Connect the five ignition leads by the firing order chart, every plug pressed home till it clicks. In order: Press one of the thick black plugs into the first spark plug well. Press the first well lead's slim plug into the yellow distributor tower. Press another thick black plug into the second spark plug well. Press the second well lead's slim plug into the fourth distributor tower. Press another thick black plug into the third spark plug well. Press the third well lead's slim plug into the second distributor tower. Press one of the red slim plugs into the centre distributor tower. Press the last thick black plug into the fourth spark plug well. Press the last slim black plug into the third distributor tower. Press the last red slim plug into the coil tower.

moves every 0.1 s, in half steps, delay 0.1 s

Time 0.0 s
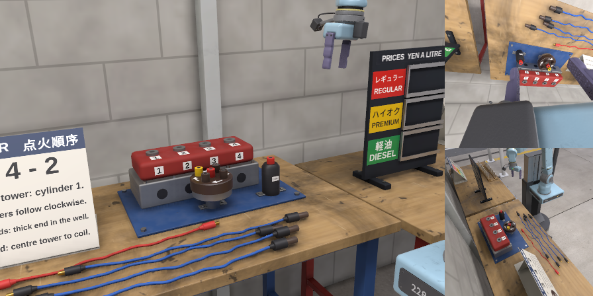C517 R570526485489599499435492424072e604459411

hold
B505500500
B518500500
B533501499
B543501499
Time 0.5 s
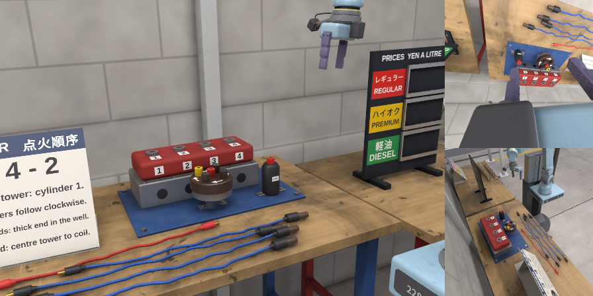C517 R563526483489599499435492425072e598459408

B543500499
B534500499
B518500500
hold
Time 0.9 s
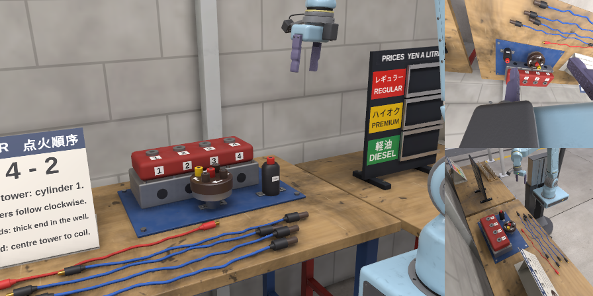C517 R549526476489599499435492425072e584459403

hold
hold
hold
hold
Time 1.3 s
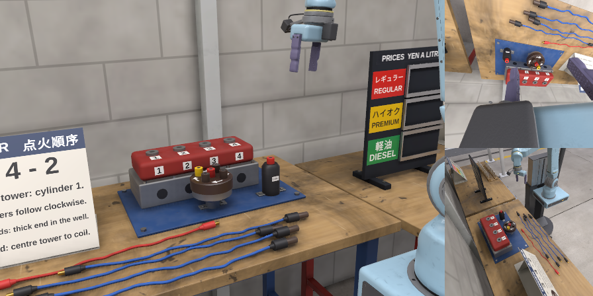C517 R550526477489599499435492425072e584459403

R500500500499490498500
R500500500499480498500
R502502499496468498500
R500502497495458496500
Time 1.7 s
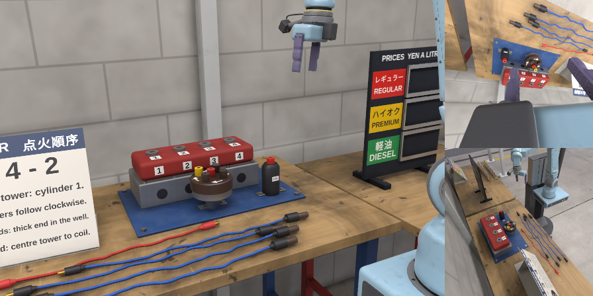C517 R550526477490599496446491416072e584460404

R499502498495452496500
R500500497495446496500
R503500498492442496500
R502502499492442496494
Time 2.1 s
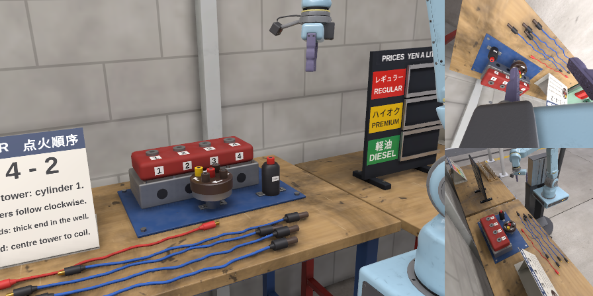C517 R551526476496599489483488402072e581461407

R502502499495444496500
R503502498495444496491
R502502499492442496500
R500504500492442496496
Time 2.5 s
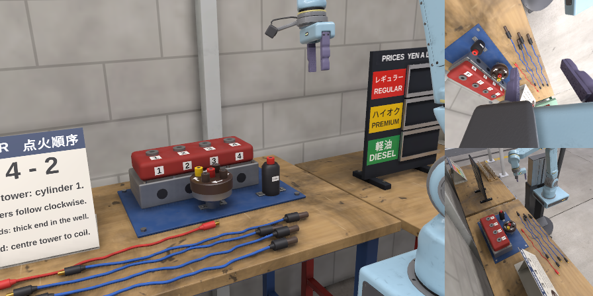C517 R551526476505599484526483405063e579461410

R502502499494442495500
R502502499494442495496
R501504502494444495500
R503504500492444496497
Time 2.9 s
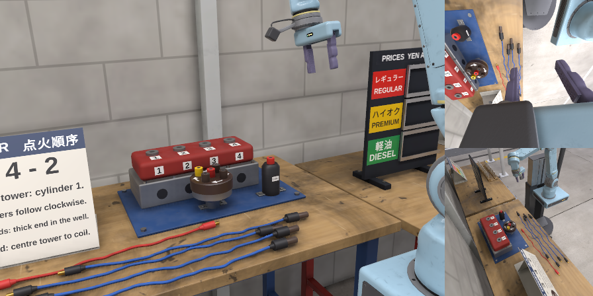C517 R551527476515597483563477426055e578462412

R502502499492442496500
R503502500493442498496
R503504500493444498500
R503504500494444495496
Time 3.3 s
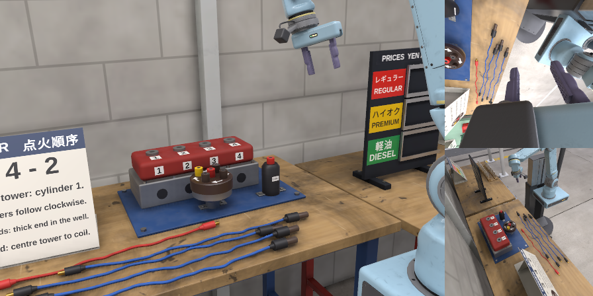C517 R552527476524596486588473461048e577462412

R501506502494444495500
R500506500492442496497e506500501
R500506500492444496500
R501506502492444496496
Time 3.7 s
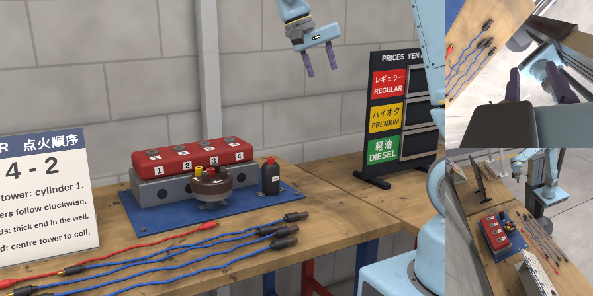C517 R552529476532595493595468503041e577462412

R498510501492442496500
R498512501491444494500
R501514502491446494500
R500520500490446493500
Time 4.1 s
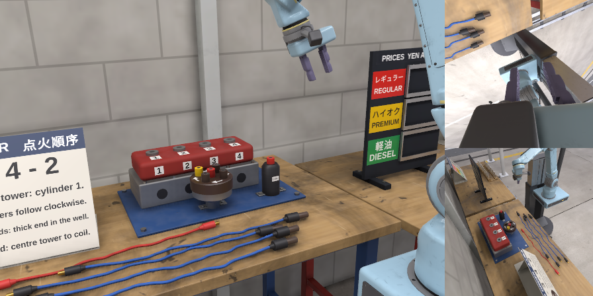C517 R552531477536593501583467545037e577462411

R497528500488444491500
R496540498486446488500
R494564495481452482500
R491588492478456474500
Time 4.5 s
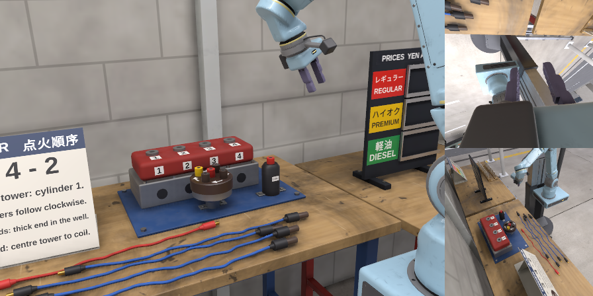C517 R552541476544590507554468578037e574463413

R488604494477458470500
R487610492476460468500e438540564
R487614492476458468500e434550568
R487612492477458470500e429556562
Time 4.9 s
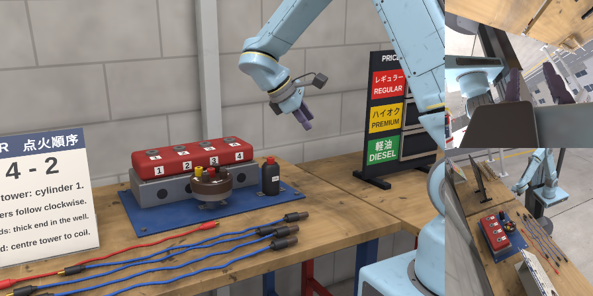C517 R549565474562578508519475595037e561472426

R485612494478456471500e424562555
R484612495478454474500e425568550
R486608495480456480500
R486598495482460483500
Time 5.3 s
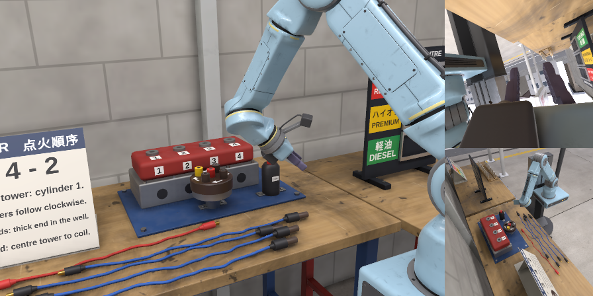C517 R546589473572567519482491598037e545486437

R490582497487470490500
R493566498491480494500
R497546500496490498500
R497528500
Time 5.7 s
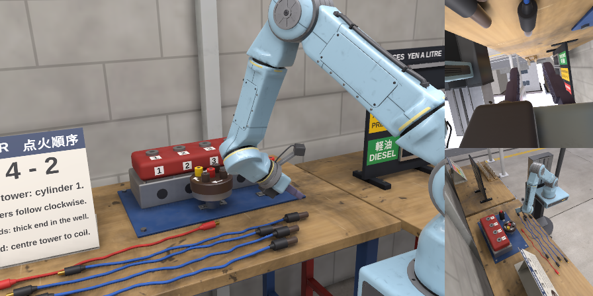C517 R544604473572564526466500594037e536497441

R500514500
R500504500500500500500
R500500500
hold
hold
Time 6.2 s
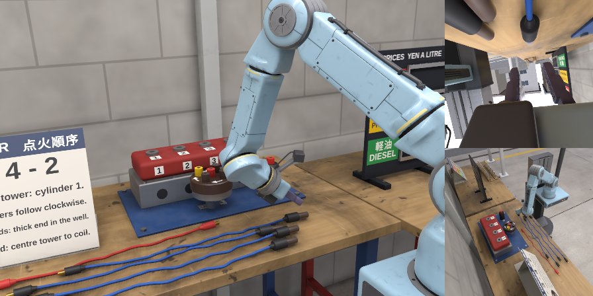C517 R544606473572564526466500594037e535498442

R500506503500502500500
R498514504500506500500
R498526507500510500500e497526522
R494536509500512500500
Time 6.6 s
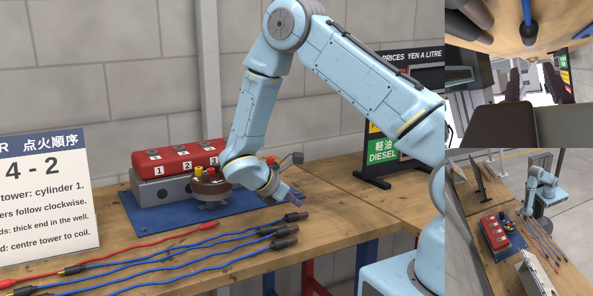C517 R544609474573564523470500595037e534501444

R496542508500510500500
R496540505500506500500
R497534502498504501500
R498532501
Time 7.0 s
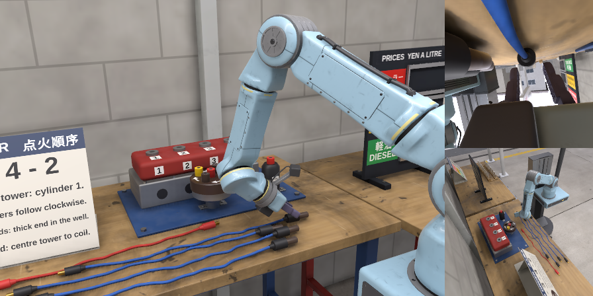C517 R543617475574564519475500597037e532509449

R500522500500500500500
R500512500
R499506506
R497502510
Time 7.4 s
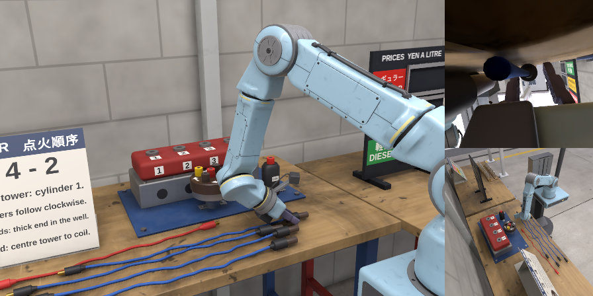C517 R543621475574564519475500597037e530512450

R498500507
hold
hold
R500500500500500500463
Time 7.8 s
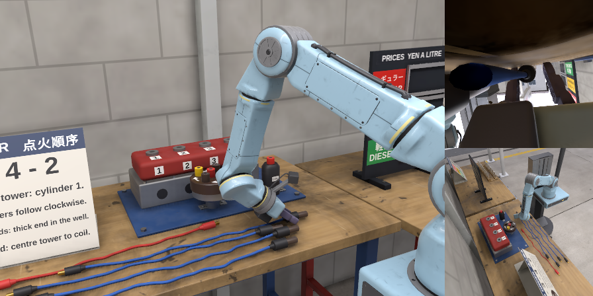C517 R542621476574564519475500597036e530512450

hold
hold
hold
hold
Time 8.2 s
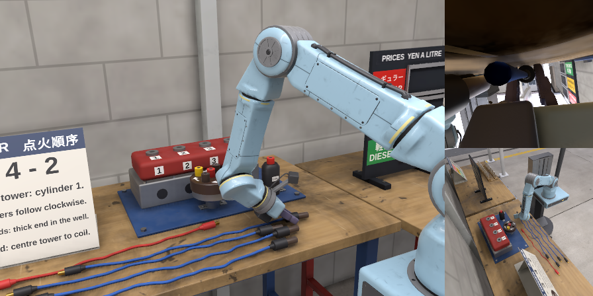C517 R542621476574564519475501597022e530512450

hold
hold
hold
R503482500501500504500
R504460499502500509500
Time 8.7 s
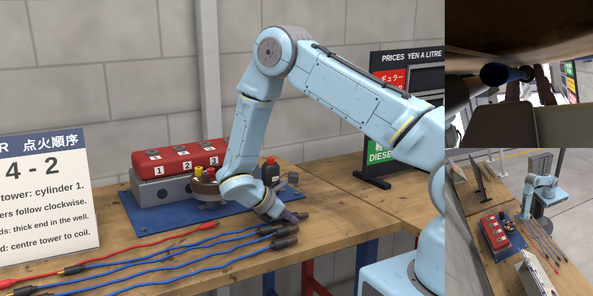C517 R542619476574565519475500597022e531511449

R506434498502500519500e553424487
R509418498502500529500
R514406499500502540500
R514402499501502547500
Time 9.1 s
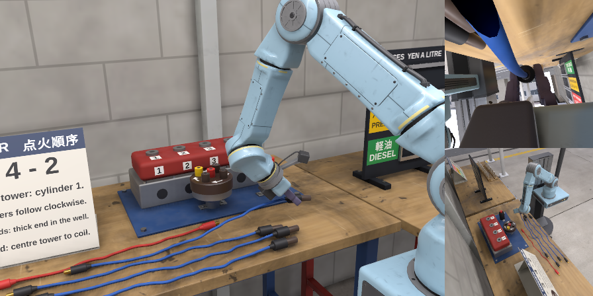C517 R544602476558579519476494597022e547490445

R514398505504504552500
R513394508504504555500
R510396520505506556500
R505400536507510555500
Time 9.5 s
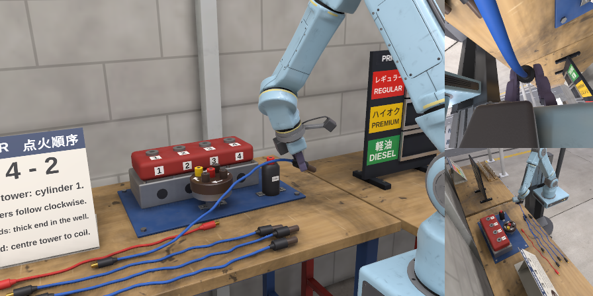C517 R547580478524595521484483597022e573470430

R476420558506514551500
R444448575505518544500e535504519
R413476577504518535500e505524549
R397490566500514530500
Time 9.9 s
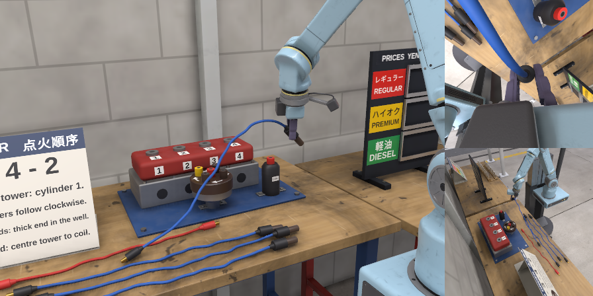C517 R536567492494597524503477597022e582469431

R386498552498510527500
R382502547497510525500
R379504542495510526500
R379504539496510528500
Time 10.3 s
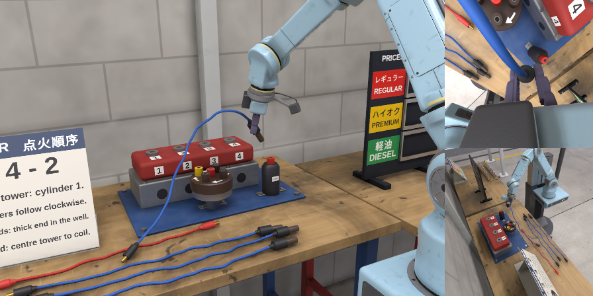C517 R511567502477595522514481597022e575478443

R379506536496508528500
R375506534498506527500
R375506534497506525500
R376506532495506526500
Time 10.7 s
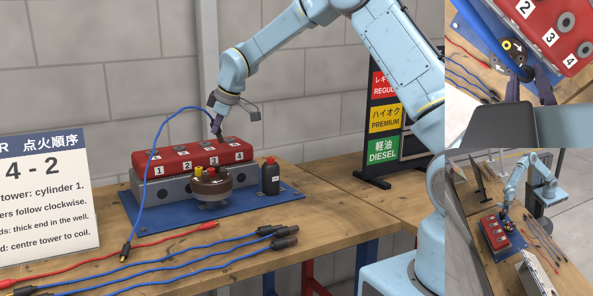C517 R484568510460590520523488597022e564489453

R379508532495506526500
R380508531497506525500
R385510527498506524500
R395512524499506521500
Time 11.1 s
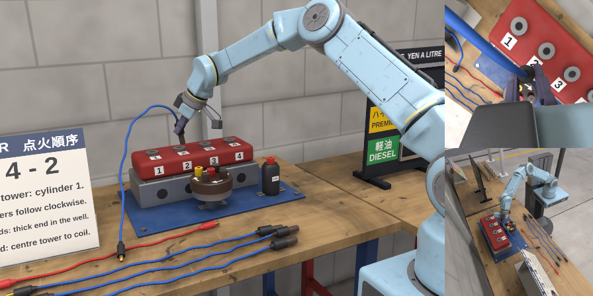C517 R459569516445581519528496596022e551505460

R414514523499504516500
R431518518498502511500
R451516512499502506500
R469514509
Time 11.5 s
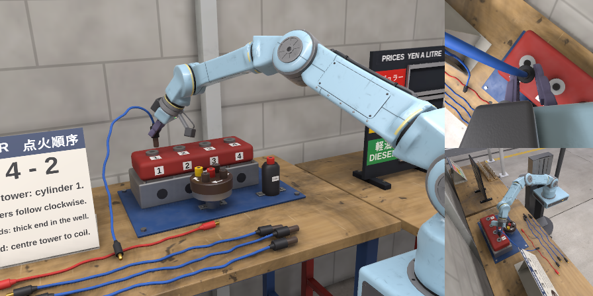C517 R444572520439577520531500595022e539519462

R484508505
hold
hold
hold
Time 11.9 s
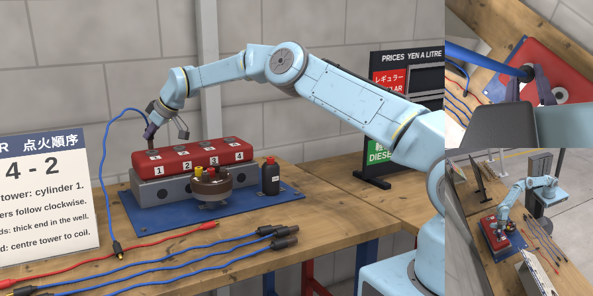C517 R442573521439577520531499595022e537522462

R499502498
hold
hold
hold
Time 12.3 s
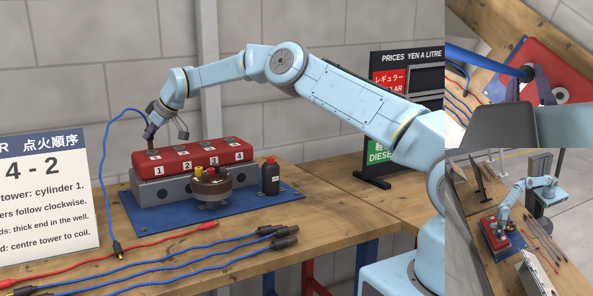C517 R441573521439577520531499595022e537522462

hold
hold
R501500502498500501500
R502502503
R504502505500500503500
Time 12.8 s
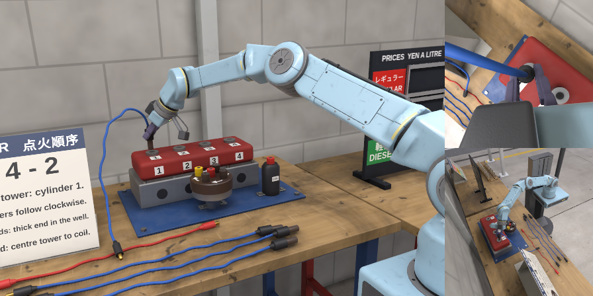C517 R441573521439577520531500595022e537523462

R504502502
R504504502
R501506502
R498510501
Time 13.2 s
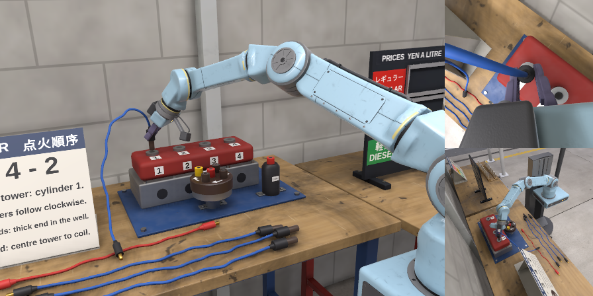C517 R442574522438576520531500595022e538523463

R500510500
R500510500
R500510500
R500514500
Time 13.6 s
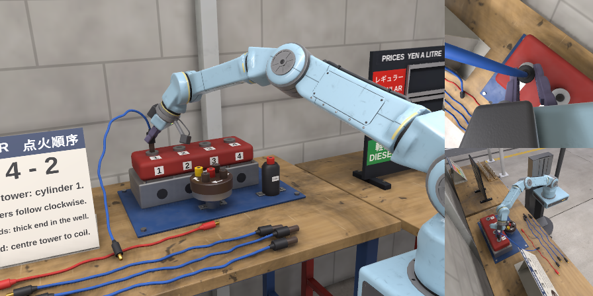C517 R442576522438576520531500595022e538524463

R502512499
R502508499
R502512499
R502514499
